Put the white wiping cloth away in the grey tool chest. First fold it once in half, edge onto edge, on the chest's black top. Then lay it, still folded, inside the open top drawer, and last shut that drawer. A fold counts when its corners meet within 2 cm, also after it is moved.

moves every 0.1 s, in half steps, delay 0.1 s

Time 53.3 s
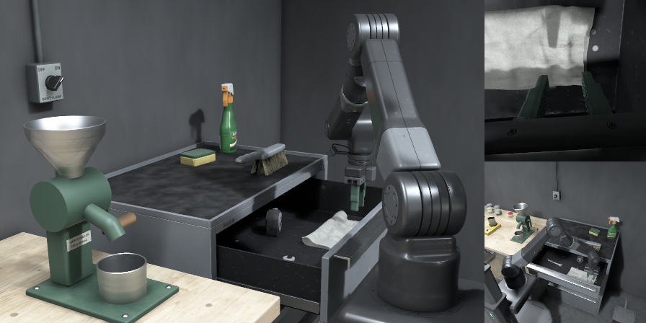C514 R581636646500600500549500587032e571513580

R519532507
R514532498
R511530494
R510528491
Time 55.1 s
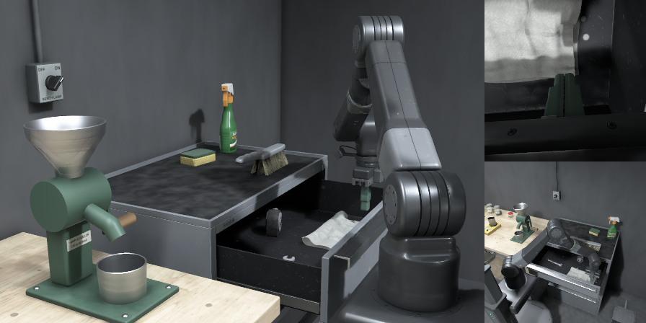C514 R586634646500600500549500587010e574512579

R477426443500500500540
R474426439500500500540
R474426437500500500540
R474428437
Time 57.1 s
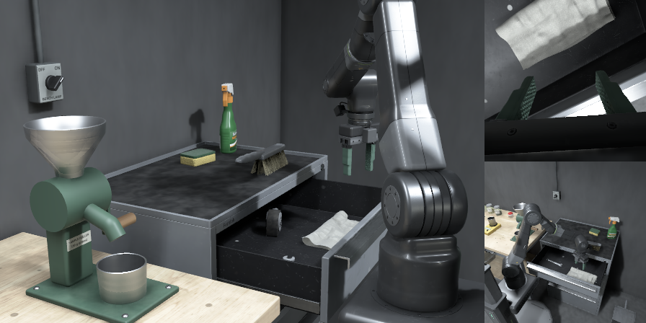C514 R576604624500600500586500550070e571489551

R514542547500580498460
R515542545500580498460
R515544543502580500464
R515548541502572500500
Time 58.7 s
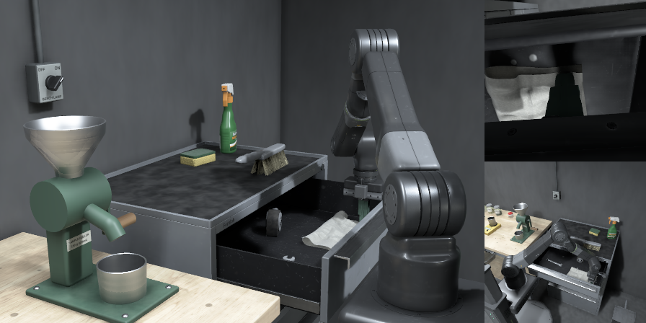C514 R585648648500600500587500451000e573521586

hold
hold
R501506496
hold
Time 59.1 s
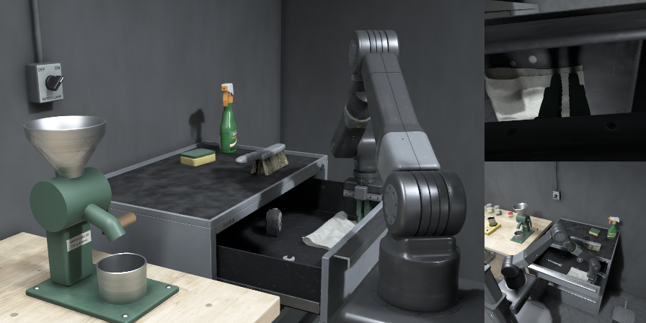C514 R585649648500600500587500451006e573521587

R501506496500500500507
R503506494
R505506495500500500510
R507506493
R507506493
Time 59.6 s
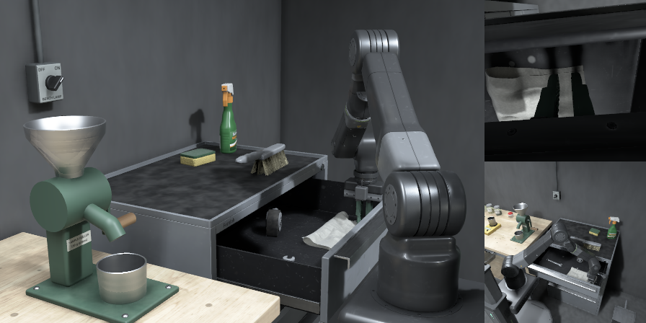C514 R586649648500600500587500451015e574521586

R505506493
R505502493
R503488492
R501468496
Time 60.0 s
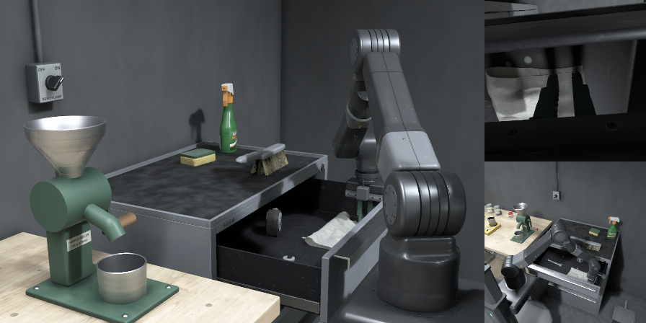C514 R587648647500600500587500451015e574521586

R500446498
R500436498
R501442496
R500456498
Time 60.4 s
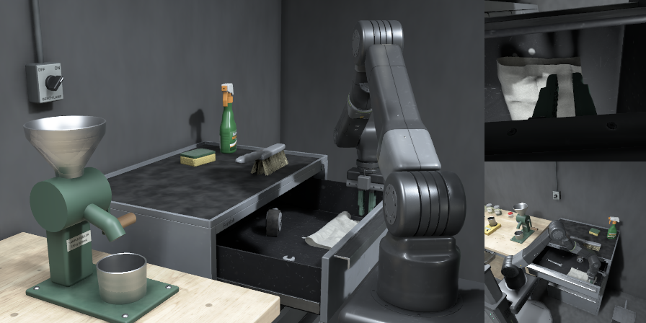C514 R587639647500600500587500451016e575515582

R500476498
R500492498
hold
hold
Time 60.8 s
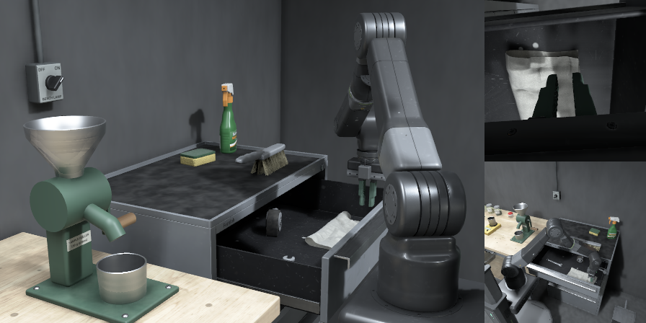C514 R587633647500600500587500451016e575512579

R497480493500484500500
R494460487500468500500
R490438478500450500500
R489428472500438500500
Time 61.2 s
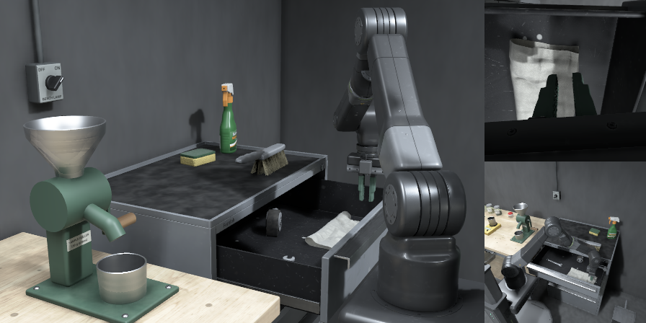C514 R586628645500600500594500466016e575509577

R492424466500432500500
R497428457500430500500
R505436448500430500500
R511444437500430500500
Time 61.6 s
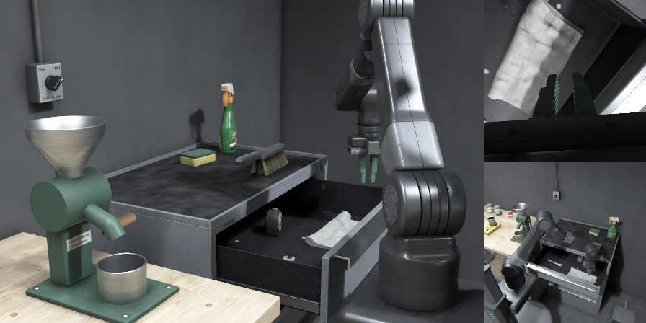C514 R585612637500600500599500517016e574498565

R516452430500428500500
R519454426498428500500
R520456428498432500500
R519460432500436500500
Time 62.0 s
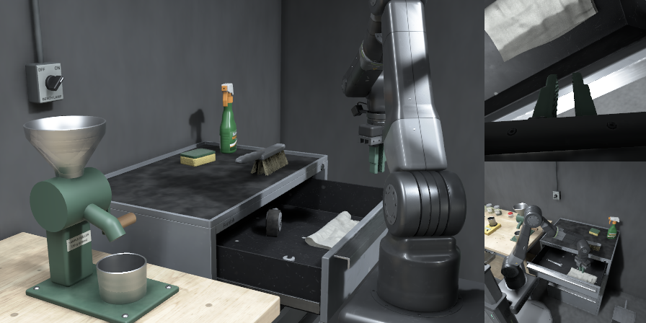C514 R588601622500600500576500565016e576488550

R516468444500448500500
R509478461500464500500
R503488480498482500500
R501496492
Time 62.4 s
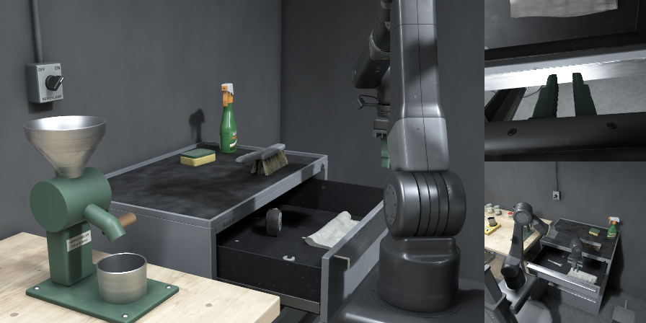C514 R591595612500600501550500587016e578482538

hold
hold
R514506488504500503500
R534516477507500507500
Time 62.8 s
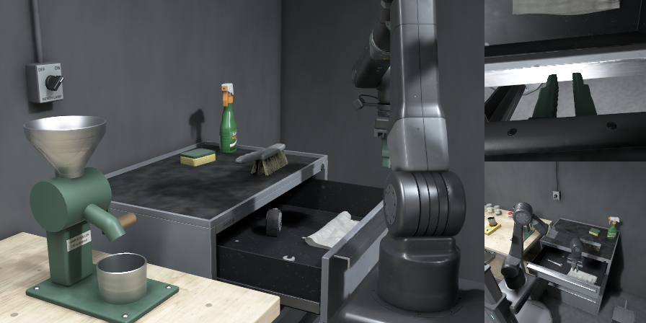C514 R593596611499600501549500587016e579482537

R555524465508500513500
R566536458507500517500
R562556460510500516500
R550574466508500512500
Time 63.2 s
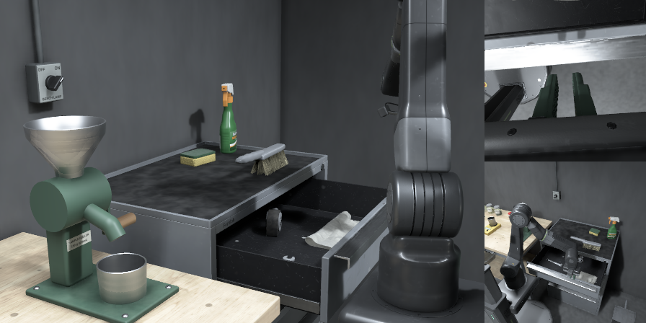C514 R604602604489599506549500587016e584482536

R528586478
R507590493
R491576503500500500500
R483552505
